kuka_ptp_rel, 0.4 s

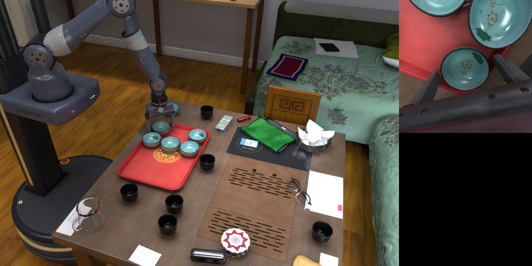R joints -28 65 92 0 24 70, 431 195 36, -1 -1 -100, -67 -75 1, 98. Torso joints 460. Base. Camera 1055 -883 930, -30 74 -60, 92 38 1

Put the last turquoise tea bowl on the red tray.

PTP_REL {A1 -7.06, A2 -5.20, A3 -1.90, A4 0.21, A5 7.13, A6 6.86}
